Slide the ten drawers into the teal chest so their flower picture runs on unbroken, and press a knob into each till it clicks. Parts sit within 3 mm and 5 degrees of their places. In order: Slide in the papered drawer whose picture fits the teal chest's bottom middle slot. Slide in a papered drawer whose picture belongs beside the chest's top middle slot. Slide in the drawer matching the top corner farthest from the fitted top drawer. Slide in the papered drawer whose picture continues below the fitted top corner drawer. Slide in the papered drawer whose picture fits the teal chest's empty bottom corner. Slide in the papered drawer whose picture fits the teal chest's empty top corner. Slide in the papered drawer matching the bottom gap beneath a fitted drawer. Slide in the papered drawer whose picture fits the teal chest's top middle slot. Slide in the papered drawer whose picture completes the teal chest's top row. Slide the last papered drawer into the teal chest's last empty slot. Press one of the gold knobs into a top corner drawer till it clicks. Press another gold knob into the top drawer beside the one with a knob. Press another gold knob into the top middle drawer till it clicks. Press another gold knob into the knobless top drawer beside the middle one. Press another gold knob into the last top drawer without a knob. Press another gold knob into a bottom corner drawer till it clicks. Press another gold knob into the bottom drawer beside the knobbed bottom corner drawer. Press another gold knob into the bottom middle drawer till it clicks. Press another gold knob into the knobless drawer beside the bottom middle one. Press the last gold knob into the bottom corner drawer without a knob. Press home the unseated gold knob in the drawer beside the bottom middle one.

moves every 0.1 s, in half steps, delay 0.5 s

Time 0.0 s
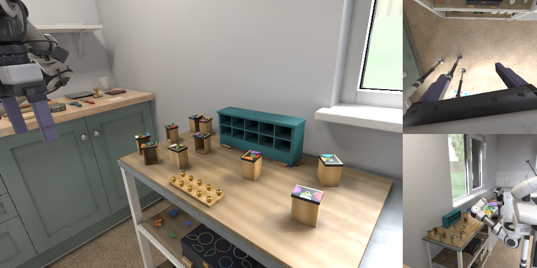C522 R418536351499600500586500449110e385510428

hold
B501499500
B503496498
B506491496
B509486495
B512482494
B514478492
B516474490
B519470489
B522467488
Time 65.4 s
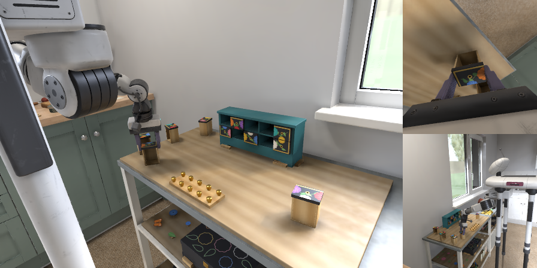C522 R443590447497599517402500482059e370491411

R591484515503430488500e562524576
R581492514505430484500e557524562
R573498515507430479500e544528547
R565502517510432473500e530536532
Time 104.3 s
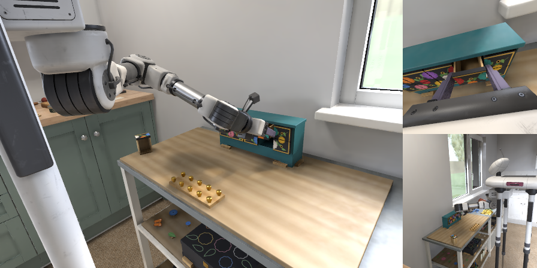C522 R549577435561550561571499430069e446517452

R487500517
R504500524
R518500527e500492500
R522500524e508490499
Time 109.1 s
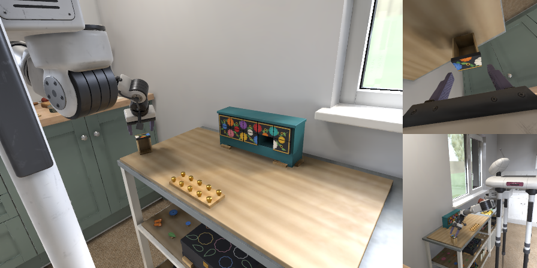C522 R429583474476582552409500458076e369494412

R500500500500500500468
hold
R500502500
hold
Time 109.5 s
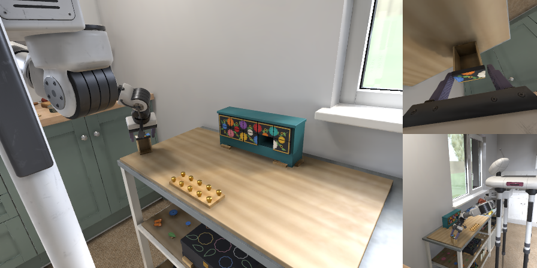C522 R429590474476582552409500458076e370499414

hold
hold
hold
hold
R508488493502496498500
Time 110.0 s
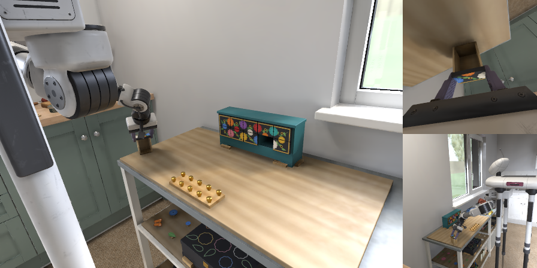C522 R429590474476582552409500458059e370499414

R523474486504488494500
R554464470507474485500
R585464454512462475500
R606472446516450467500
R614484444515444463500
R616494445517442461500e591566588
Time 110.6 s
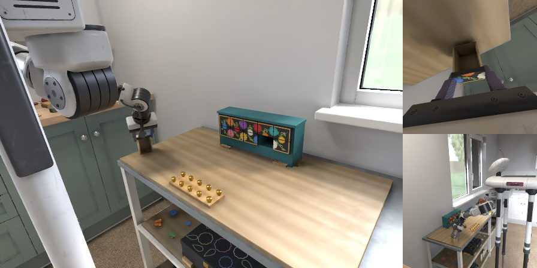C522 R431588473476582552410502456059e370499414

R614500448517442459500e611526586
R611504452519444455500e616494578
R609508454518446449500e609488562
R609512454516450445500e606488550
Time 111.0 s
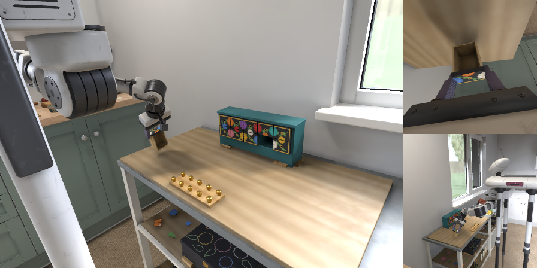C522 R449582464476582552430523433059e375506422

R609514454514454441500
R607512456511458437500e576552525
R607516454509462433500e565572515
R607516454507470429500e552584504
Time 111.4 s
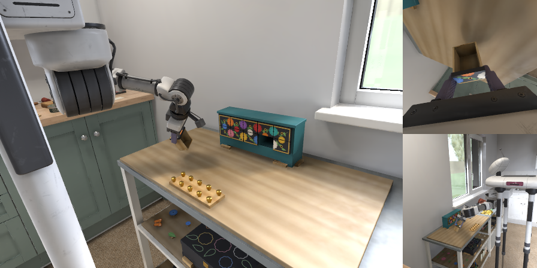C522 R473581453480582554473548417059e396514440

R607516454503476428500e540592495
R607514454501484426500e529586490
R607512454499490426500e525586482
R605510452495494428500
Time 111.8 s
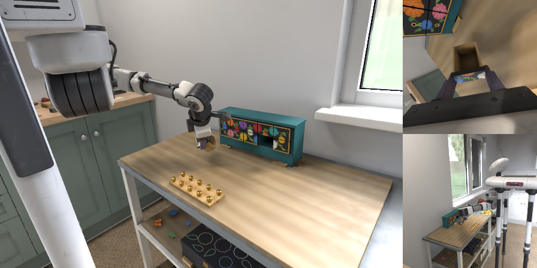C522 R499585442500581559530556423059e420523449

R599506455491496432500e513598463
R576504468492500450500
R549500484496502470500
R524498496499504486500
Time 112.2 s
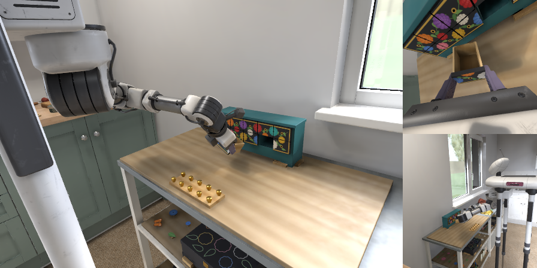C522 R519588433529574561562535429059e427537448

hold
R500500502
hold
hold
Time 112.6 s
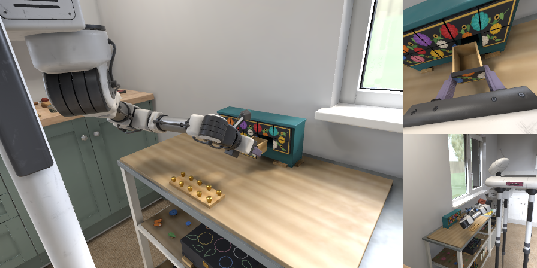C522 R537589425555560559572503430059e431555442

R502500504
R506500506
R509498507502500498500
R509498507
R509500507
R509500509
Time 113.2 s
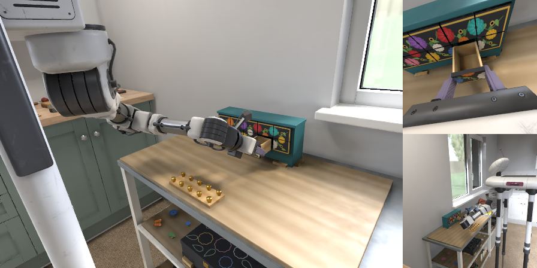C522 R539589425558558558571500429059e430557441

R509500507
R504500504
hold
hold
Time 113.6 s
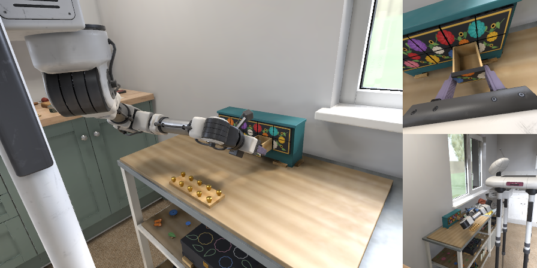C522 R541589426558557558571500429059e431557441

hold
R502500502
R509500509
R517498519e512492505
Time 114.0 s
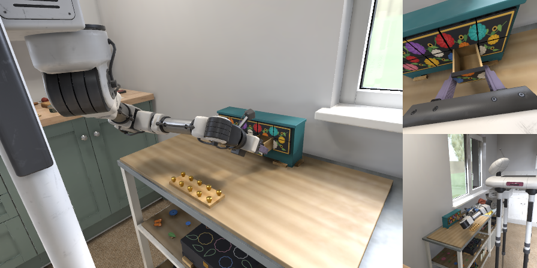C522 R542589428558557558571500429059e432557441

R524498524498500500500e514492505
R526498526e514492505
R522500520
R515500515500500500510
R507500510500498500508
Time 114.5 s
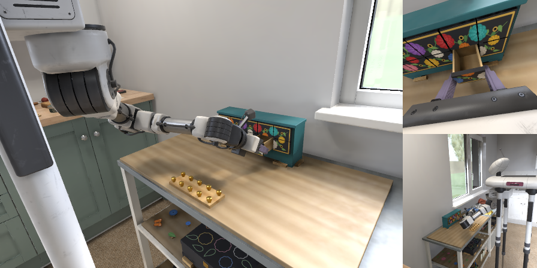C522 R544589429558557558571500429059e433556442

hold
hold
R498500498
R487500487
